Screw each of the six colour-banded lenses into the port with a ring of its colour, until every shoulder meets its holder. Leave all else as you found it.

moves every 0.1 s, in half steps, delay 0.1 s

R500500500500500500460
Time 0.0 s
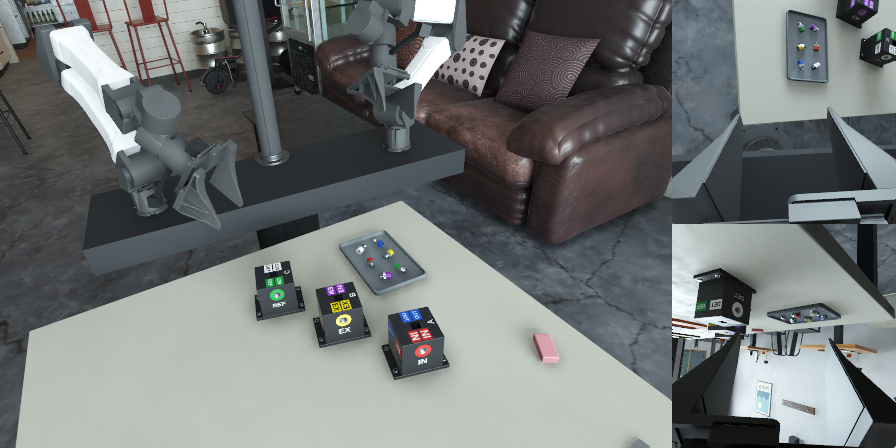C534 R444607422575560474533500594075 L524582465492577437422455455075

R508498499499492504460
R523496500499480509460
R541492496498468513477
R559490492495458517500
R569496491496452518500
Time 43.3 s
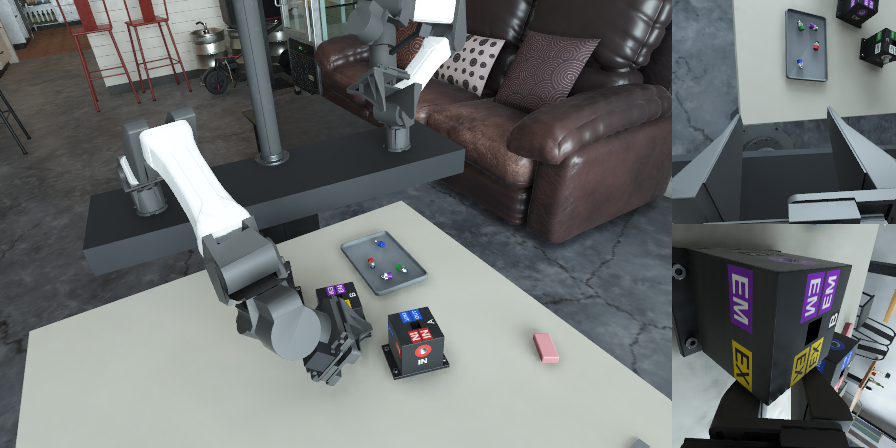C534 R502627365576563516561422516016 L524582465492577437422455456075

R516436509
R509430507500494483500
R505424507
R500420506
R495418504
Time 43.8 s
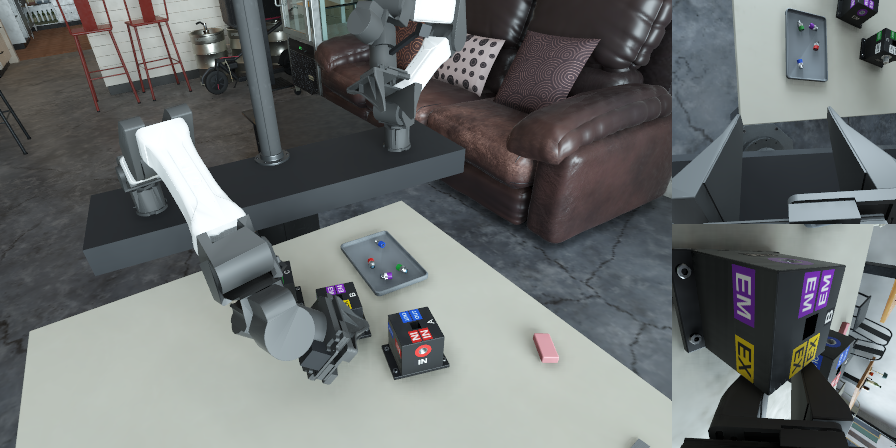C534 R500625365577562517560421516016 L524582465492577437422455455075

R495418504
R505424507
R513432508
hold
hold
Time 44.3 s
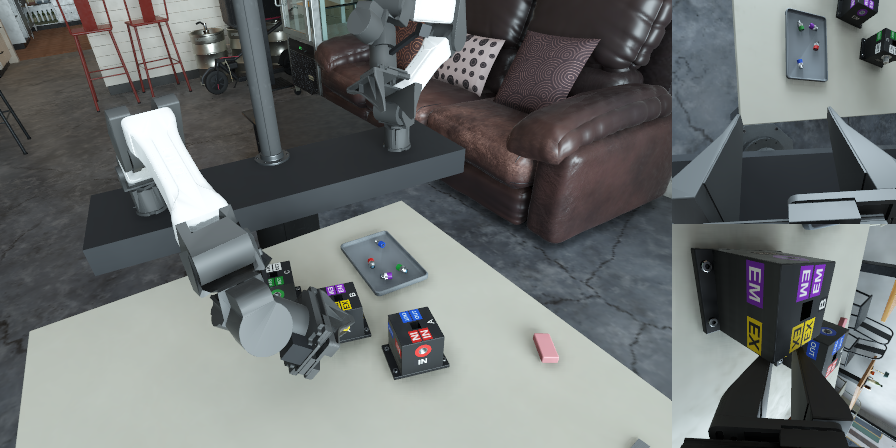C534 R496622365576562517560422516016 L524582465492577437422455455075

R506470498499498492500
R490502489498502501500
R487528492496502508500
R486546496500504513500
R491554499503504514500
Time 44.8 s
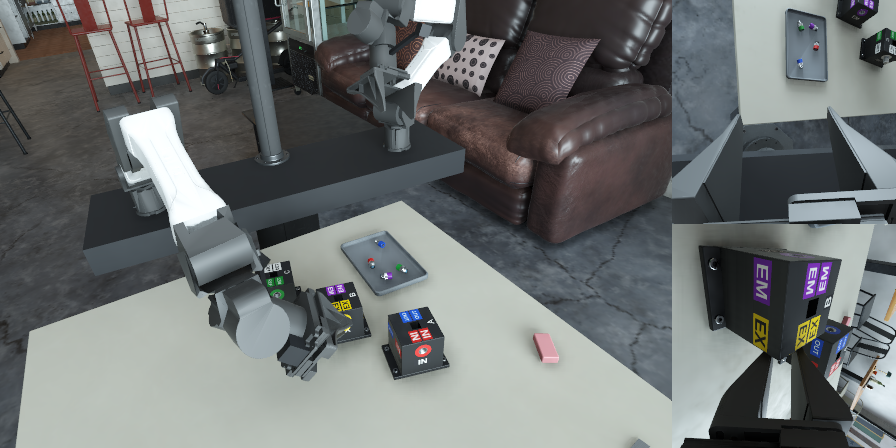C534 R494623363575564515562423516016 L524582465492577437422455456075

R495560498
R498566501
R501568504
R501568504
R504562505
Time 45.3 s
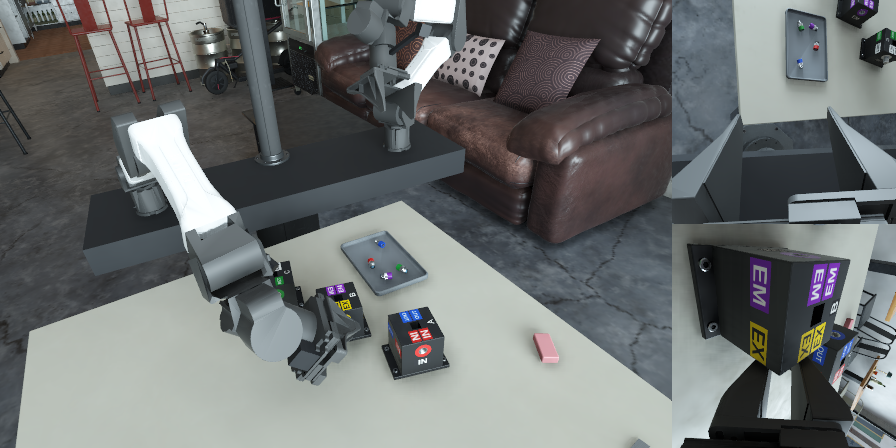C534 R498627364575564515562423516016 L524582465492577437422455455075

R513526506501500504500
R522484507500498494500
R522460509500494487500
R518446510501492485500
R512438511501492485500
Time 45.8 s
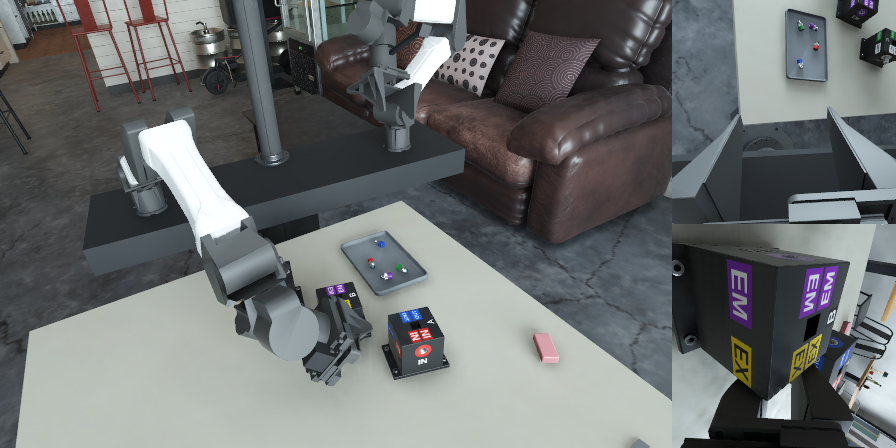C534 R502627365577562516560422516016 L524582465492577437422455455075

R507434508
R501428504499494485500
R497424503
R496422506
R491428503499496485500
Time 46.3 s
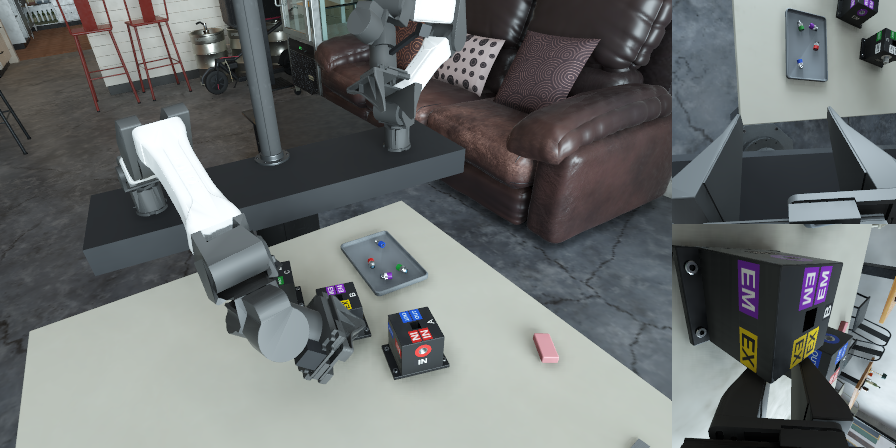C534 R499624365577562517560421516016 L524582465492577437422455455075

R486462496497498492500
R480498490496502501500
R478524491499504509500
R477542493501506516500
R482550496
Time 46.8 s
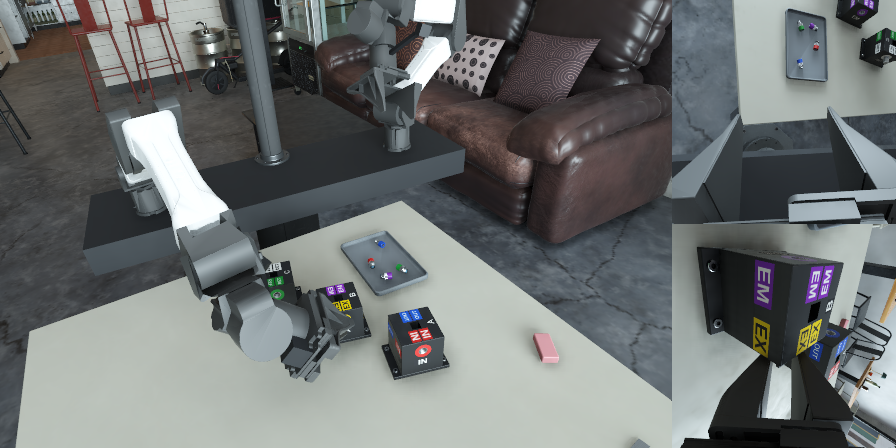C534 R495624364576563516561422517016 L524582465492577437422455455075

R489554498501506516500
R496562501
R501568502
R504574505
R509570507502504512500
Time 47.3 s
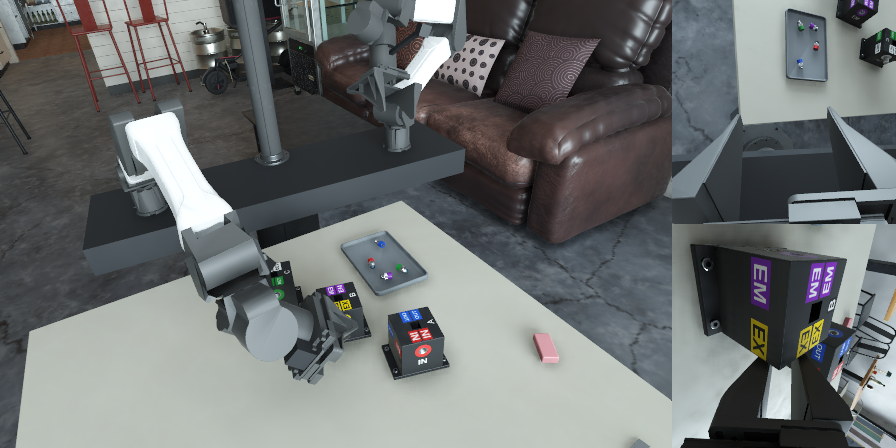C534 R497626364575564515562423515016 L524582465492577437422455455075

R520534510501500504500
R527490510501496497500
R527464512500494489500
R527448516502490482500
R524438515502490480500
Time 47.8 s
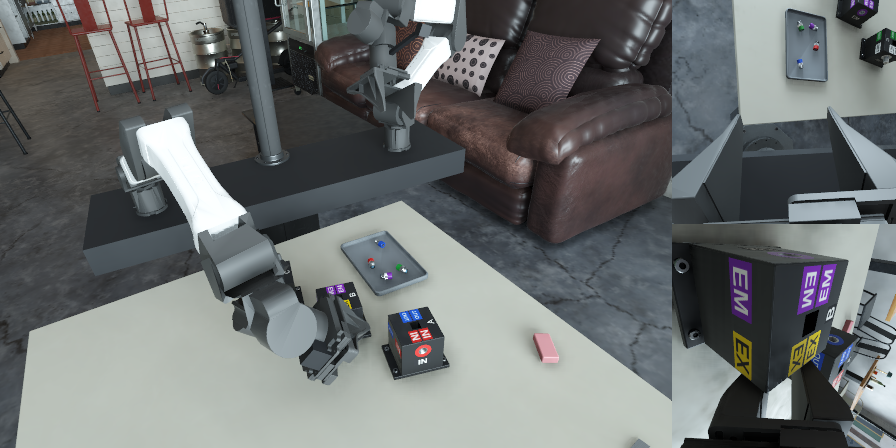C534 R501626365576563515561423516016 L524582465492577437422455455075

R517434513
R510428509
R502422506
R496418506
R495416504
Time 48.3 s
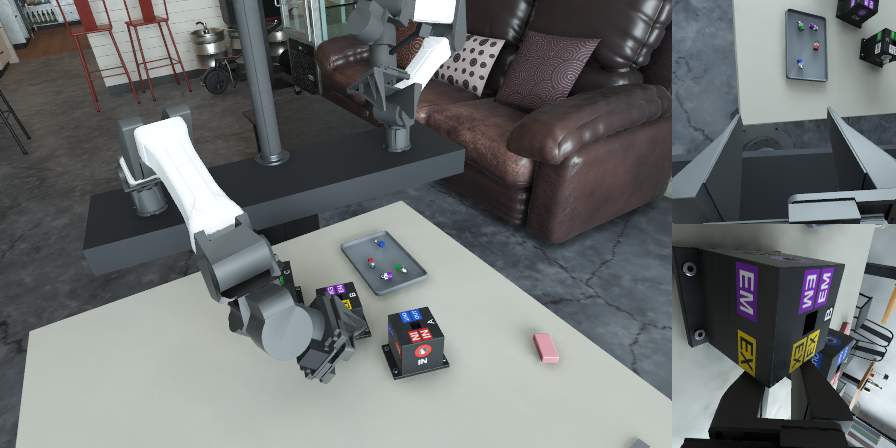C534 R499625365576562517560422517016 L524582465492577437422455455075

R498418505
hold
hold
hold
R478426493501500491500 L488502489508496504460
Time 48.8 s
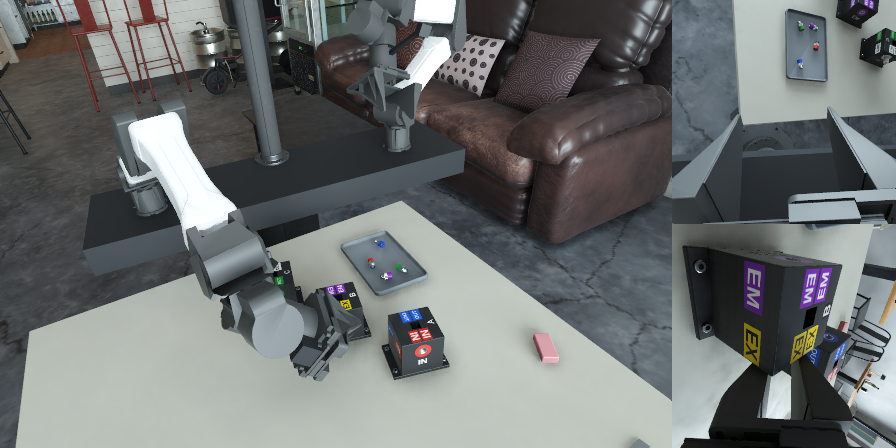C534 R497624364576562517560422518016 L524582465492577437422455455075

R448428478498504501500 L475506477518490509460
R424428476493512511500 L463512460526486514460
R414444484488520521500 L459516451529482517479
R404468499487524530500 L461522442530478519500
R400490512489526536508 L463528437531478521500
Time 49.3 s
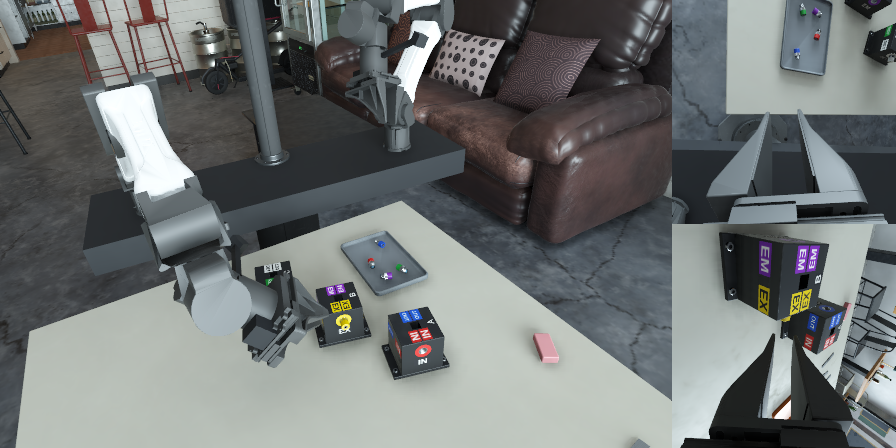C534 R484613360572569507568428516016 L518585459490586449430458442024

R393502521490528537500 L471534430531476523500
R388500524487528536500 L476538426530476526500
R390496524487526534500 L482542424528476526500
R390492526484526533500 L485544421528474526500
R389494528484526533500 L491548419528474526500
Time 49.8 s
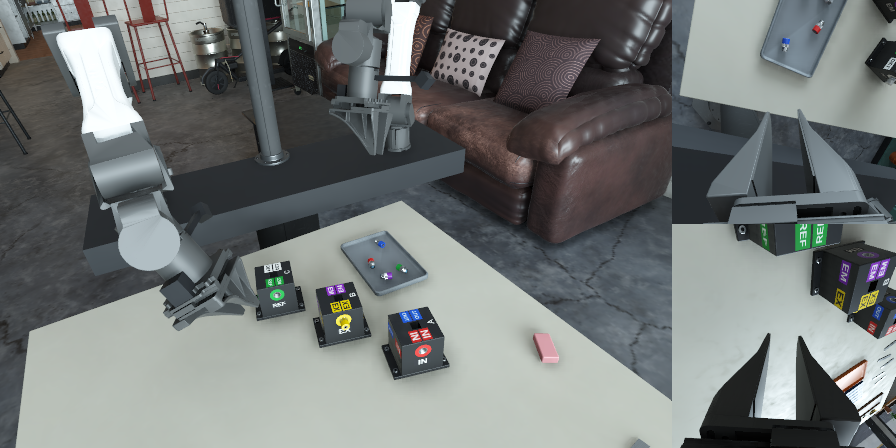C534 R458612364546587485589454505024 L511594441480593470451464421024

R389496533487526534500 L494550417527474529500
R404498527491522529500 L500550422527472529500
R426498524493518522500 L501548423529472528500
R445498519495512517500 L503548423529470528500
R465498514495508510500 L505548422529470528500
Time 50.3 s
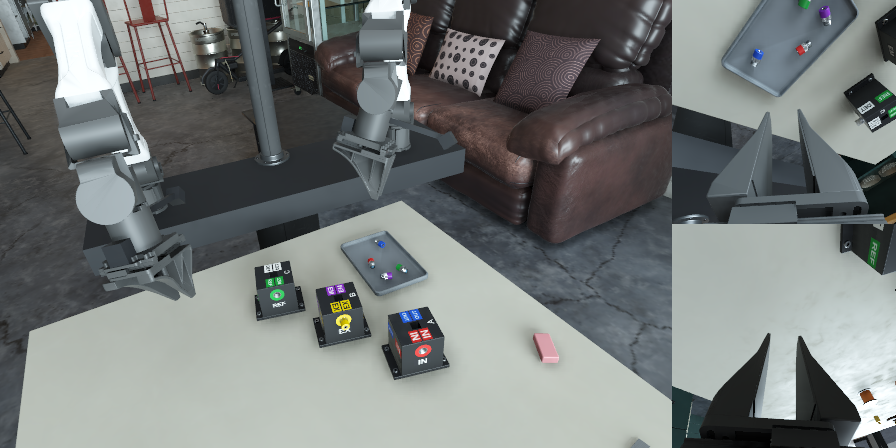C534 R433611371518594470597478490024 L509606421462591485478476406024

R481498507498504505500 L508554427530470530500
L512560430528472531500
L511558447524476526500
L511550464519480519500
L507540478513486512500
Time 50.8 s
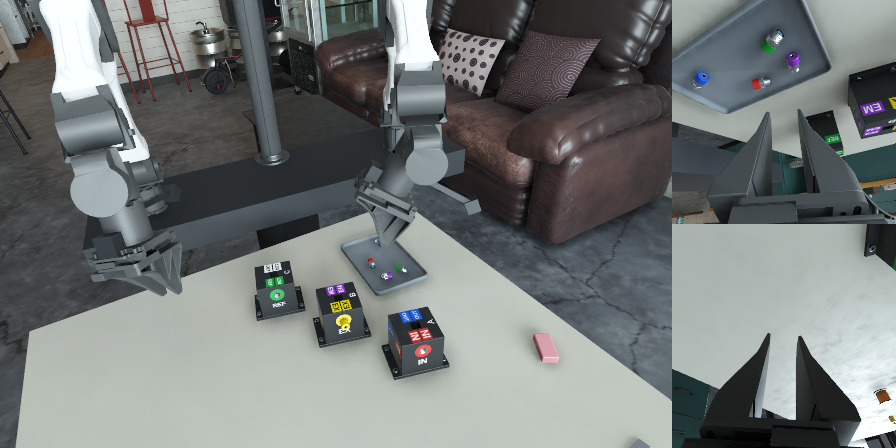C534 R429611373513594468598482487024 L511618403443582493505495400024

L504532488507492508500
L502520493
hold
hold
hold
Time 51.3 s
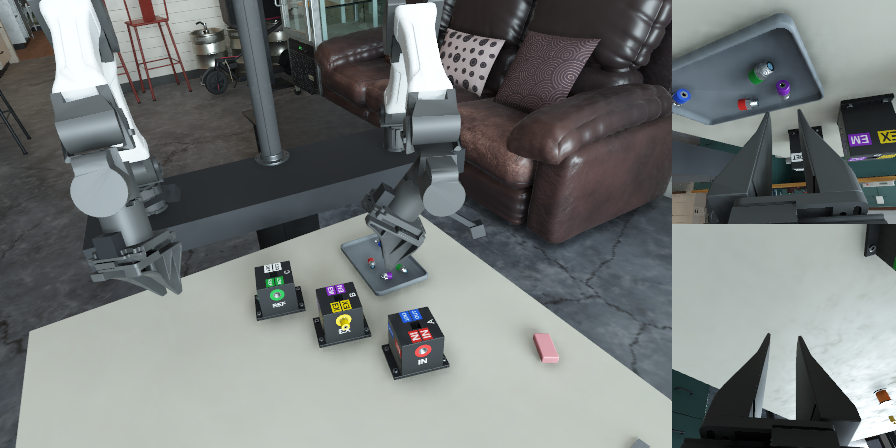C534 R429611373513594468598482487024 L511625400439579494511500401024

L501518496502502499500
L498532494502504499500
L501538497
L503530501499502498500
L503522501
L503518501
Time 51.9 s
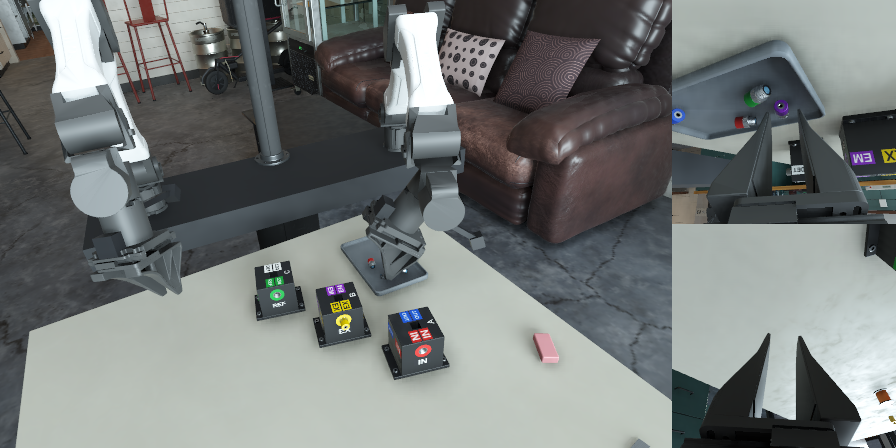C534 R429611373513594468598482487024 L511630400439579495509501400024

hold
hold
hold
L499508503502500499476
hold
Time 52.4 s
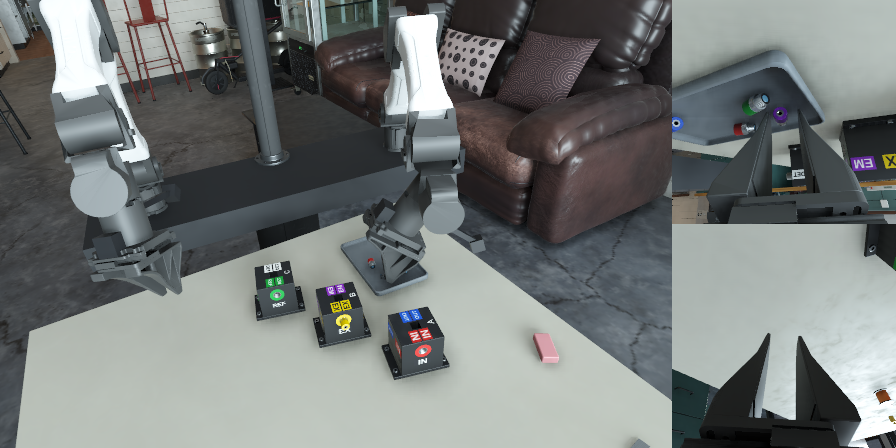C534 R429611373513594468598482487024 L511631399439579495509500400024

hold
hold
L501510502
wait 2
L496482499505490496500
L495458498509476490500
L487454494512456487500
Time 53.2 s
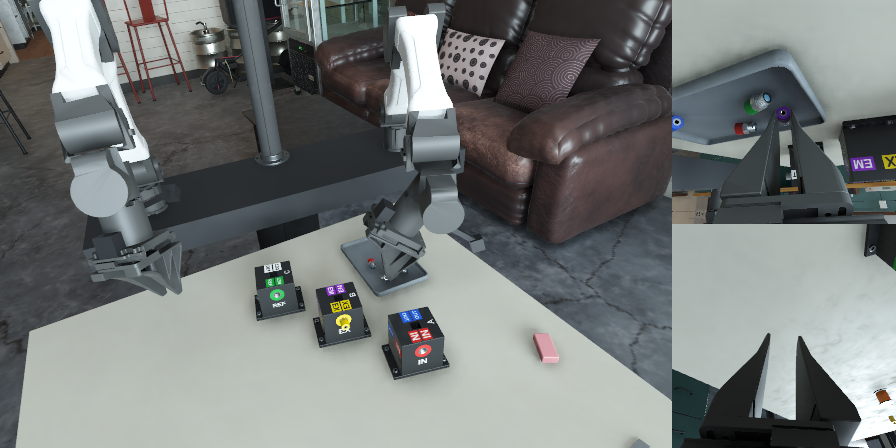C534 R429611373513594468598482487024 L511631399440580495511502401011

L482464490512442487500
L474474486509432490500
L470482487508430493500
L468488486506428498500
L465490485503426503500
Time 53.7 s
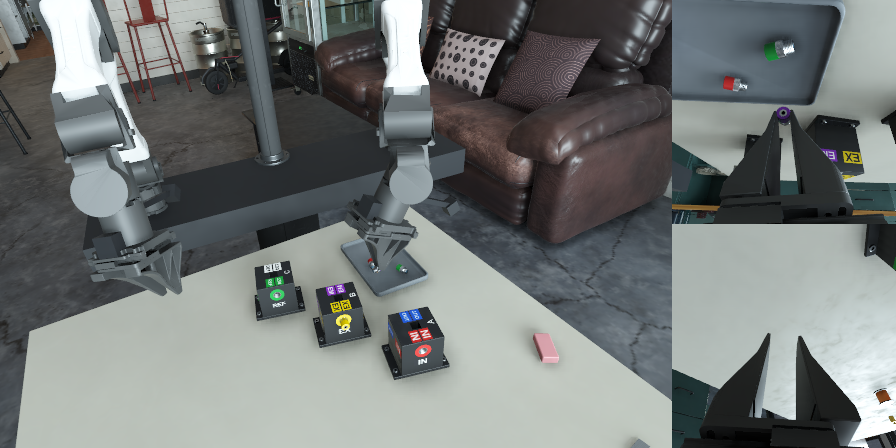C534 R429611373513594468598482487024 L506624398454586478557509418011

L461488486499426509500
L457486485496428514500
L455486482495426521500
L455486480492428526500
L458484477492430530500
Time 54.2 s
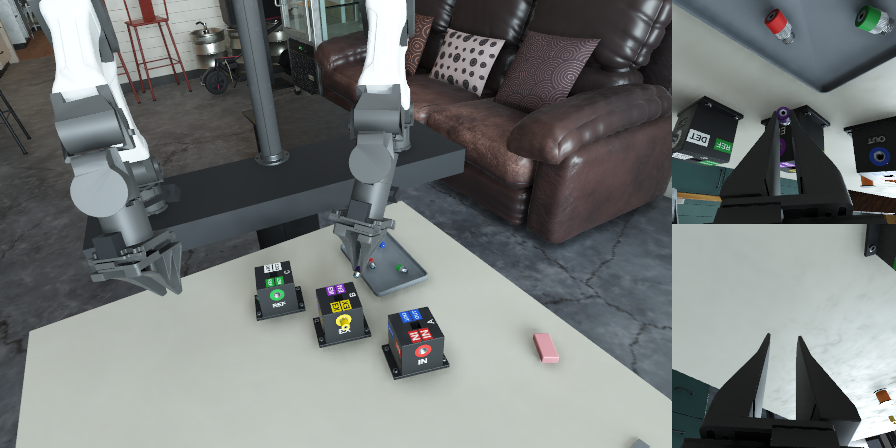C534 R429611373513594468598482487024 L497622394469583454593518469011

L462484475490434531500
L469488471490442531500
L477496470492456526500
L489498470491472518500
L501502472495484510500
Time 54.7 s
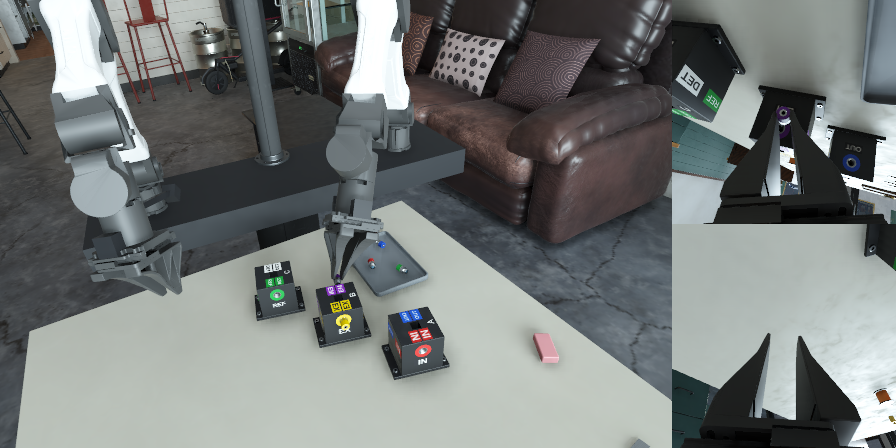C534 R429611373513594468598482487024 L488621388479573435590541517011

L501506485
L500508494501498502500
hold
hold
L501504496503502503500
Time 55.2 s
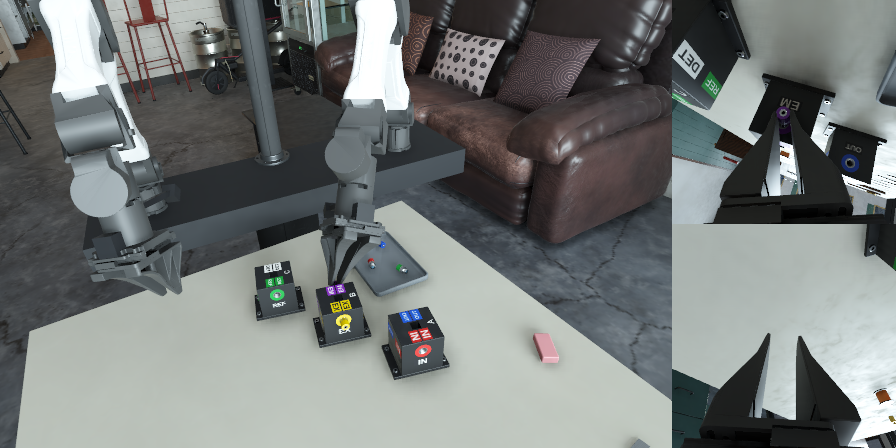C534 R429611373513594468598482487024 L488621384480570432586546521011

L500504494505504507500
L499502492504504505500
L501500491
L502496487
L504496486498500501500
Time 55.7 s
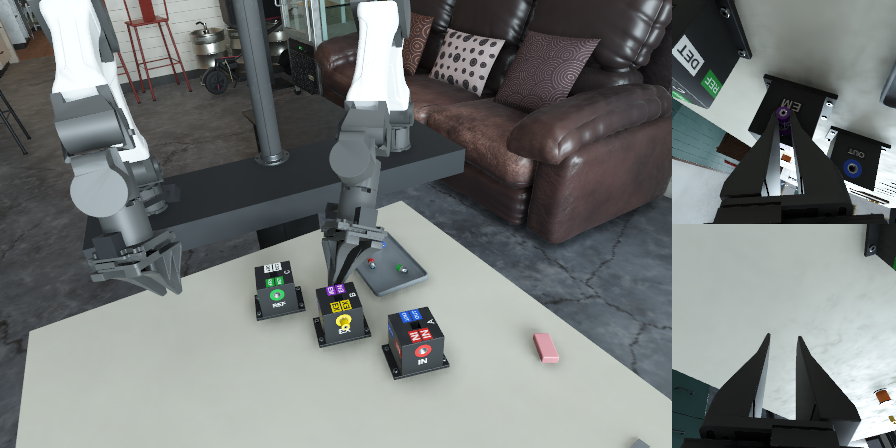C534 R429611373513594468598482487024 L488621383476571434586547521011

L505500490
hold
hold
L505494483498496482500
L504490475498494465500
L509488471499492460500
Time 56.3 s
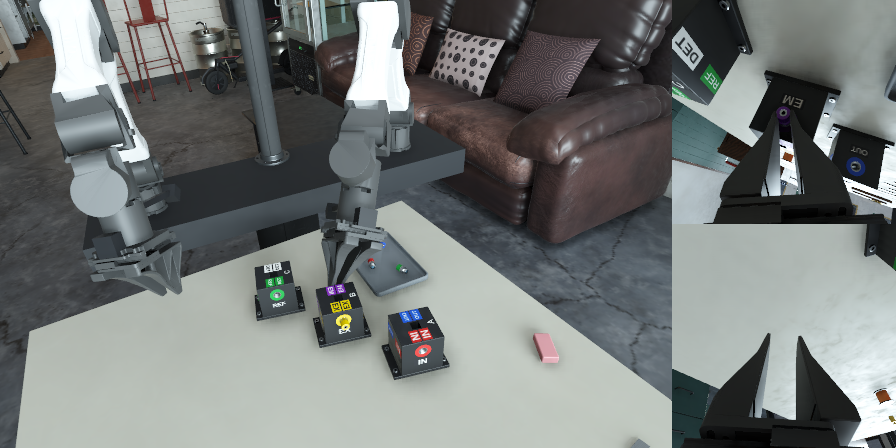C534 R429611373513594468598482487024 L487621382478573435587544520011

L509488471498494469500
L505488473495494474500
L503488473494496477500
L505488473494496477500
L503488473494496477500
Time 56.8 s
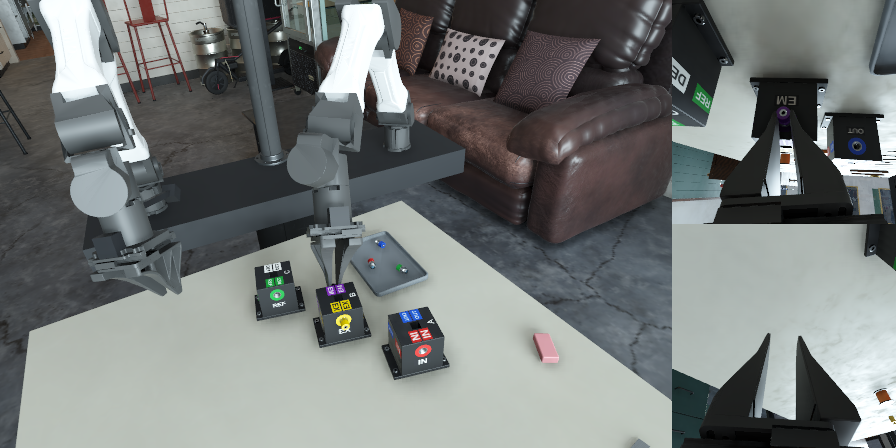C534 R429611373513594468598482487024 L488621382501580439596517523011

L505490473494494477500
L505492477497496478500
L500502500504500486500
L495510521509502495500
L498512524509502497500
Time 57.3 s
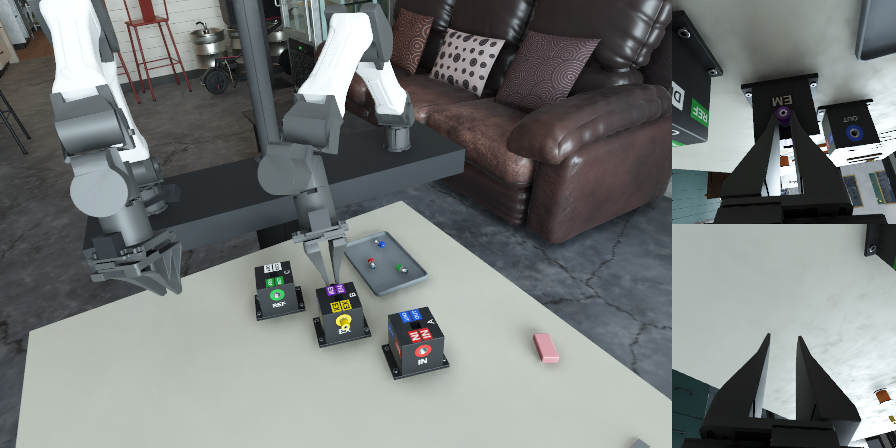C534 R429611373513594468598482487024 L487621382515581443597499523011

L500514523
hold
hold
L501506508504500499500
L503500497499498498510
L501498496497500499500
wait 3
L501502496492500503500
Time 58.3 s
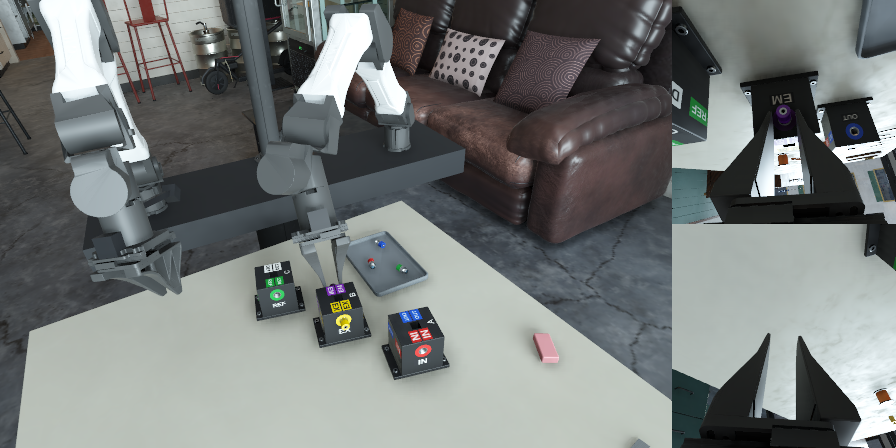C534 R429611373513594468598482487024 L488621382515580442597499524021

L502502495487500507500
L501502497484502508500
L504496499482500508495
L509498501
L516504503496498501500
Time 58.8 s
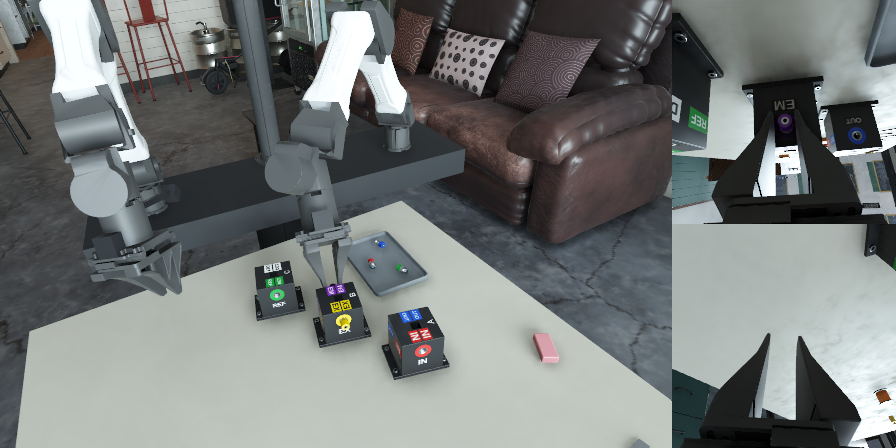C534 R429611373513594468598482487024 L488623381512575435597505524016

L520516504503498497500
L528528507504496492500
L533540510506496492500
L541548513509494488500
L546554518512492487500
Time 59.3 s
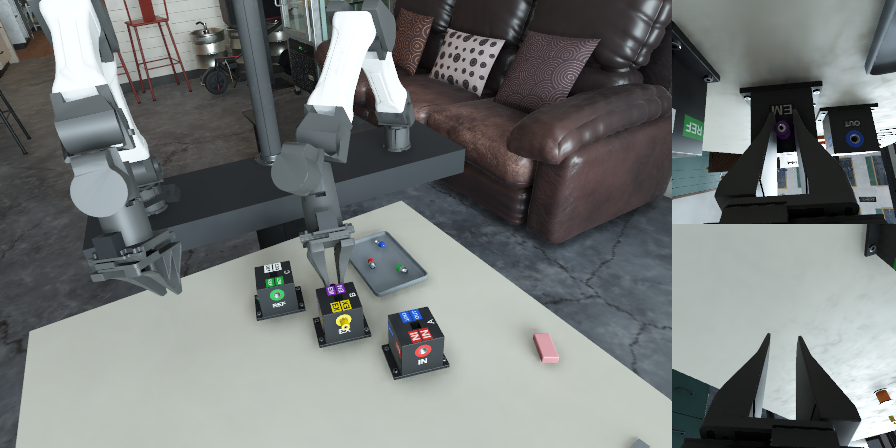C534 R429611373513594468598482487024 L489625382511573433597506523016

L545556518
L513536508507496495500
L482510496499502504500
L457480481489506512500
L448462472484506516500
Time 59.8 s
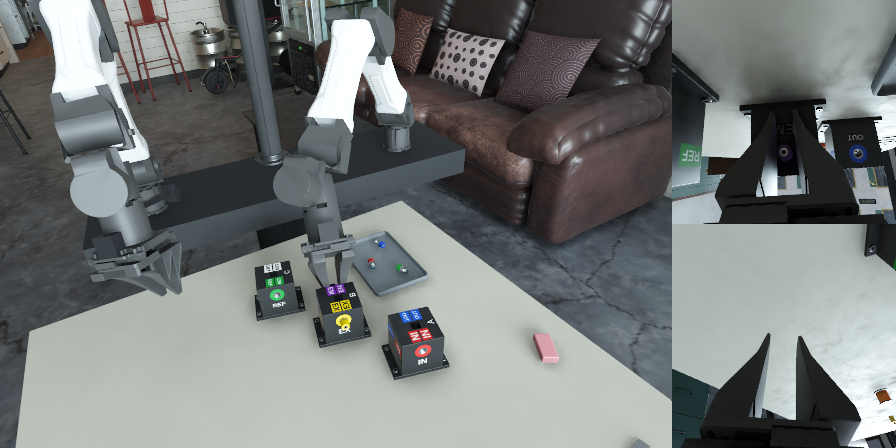C534 R429611373513594468598482487024 L487629381510573433597508523016

L449452469483506517500
L452446472
L454436472
L454428472
L454422472482508515500
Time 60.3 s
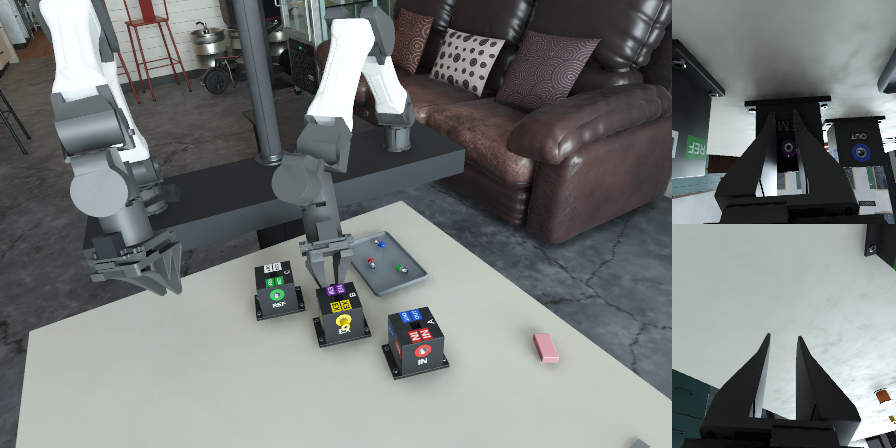C534 R429611373513594468598482487024 L486627381509574433597510523016

L460424476483508512500
L490450489491502503500
L522482503500498494500
L543510515508494487500
L552524522511492483500
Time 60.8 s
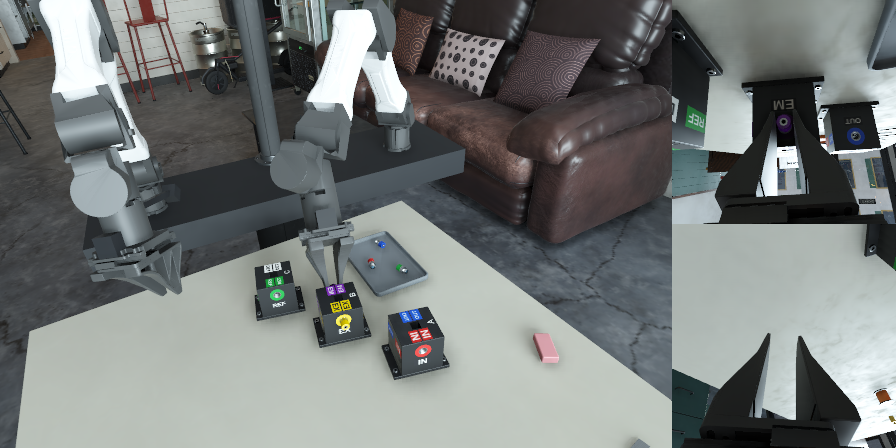C534 R429611373513594468598482487024 L489623381511574434597506524016

L555532523511492483500
L555540523
L555548525
L555554525
L555560525515490482500
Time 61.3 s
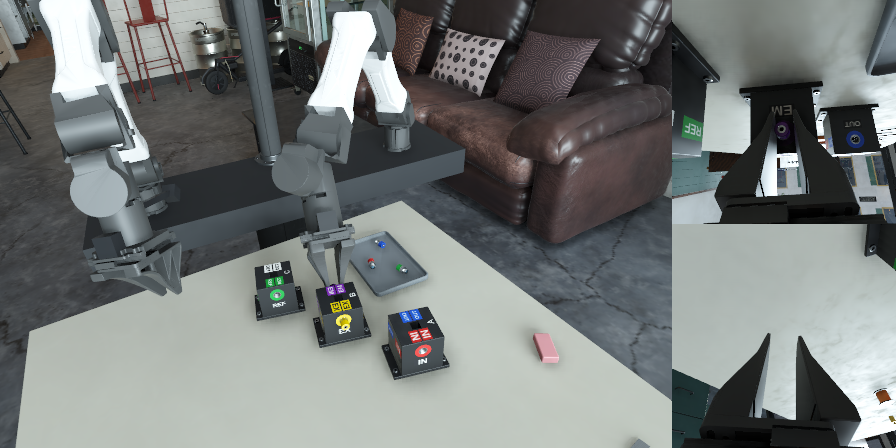C534 R429611373513594468598482487024 L489625381511573433597507523016

L550558523516492484500
L518538510508496493500
L481510494499500503500
L455480482489504512500
L443456471483508519500
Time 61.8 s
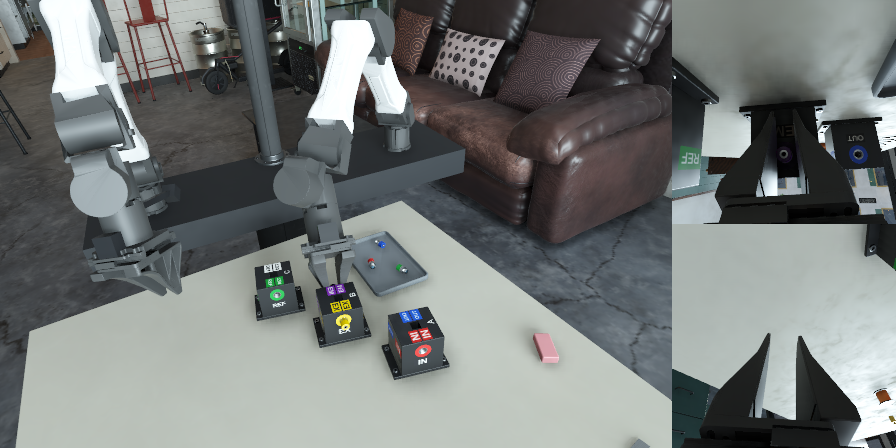C534 R429611373513594468598482487024 L487629381510573433597508523016

L445448470483508517500
L450442471
L452432472
L454424472
L452420472
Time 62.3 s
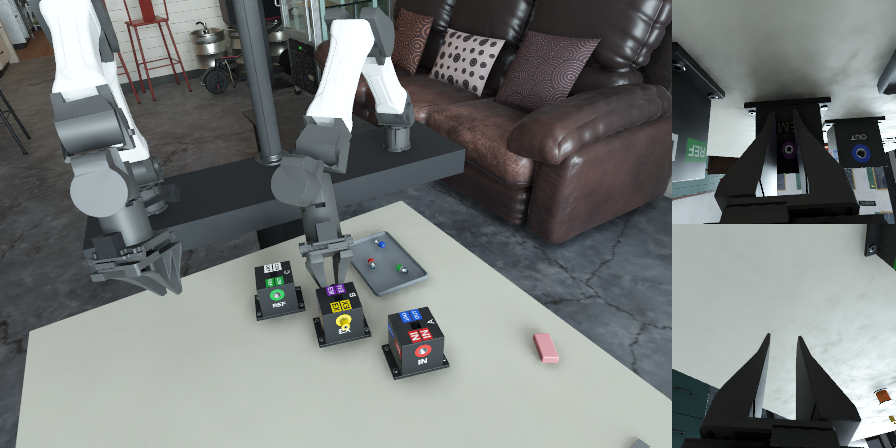C534 R429611373513594468598482487024 L486628381509574433597509523016

L452420472
L452428472
hold
hold
hold
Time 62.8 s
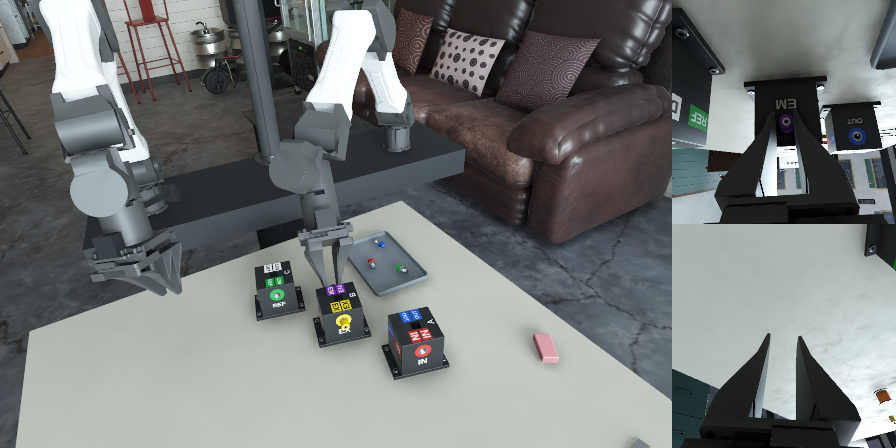C534 R429611373513594468598482487024 L486622381509573433597509523016

L487470488491504505500
L520492502501498496500
L543510515506494487500
L554522521509492484500
L556530521511492483500
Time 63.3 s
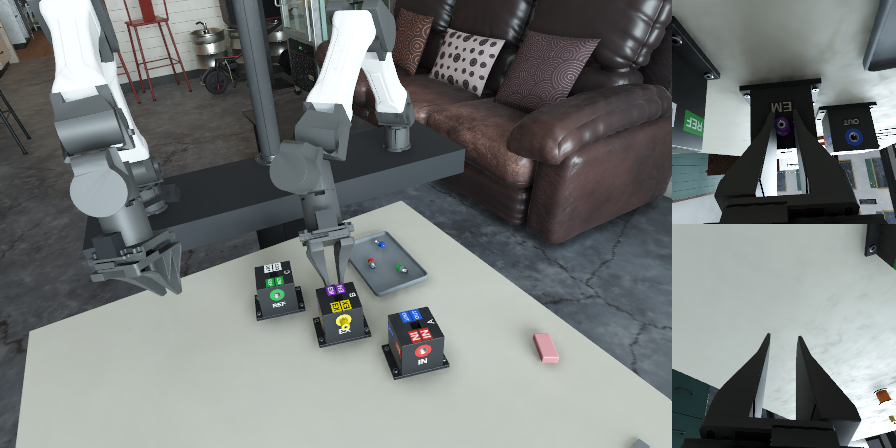C534 R429611373513594468598482487024 L489624382512574434597505524016

L557536523
L555544523
L555552525
L557558524
L550560523514492485500
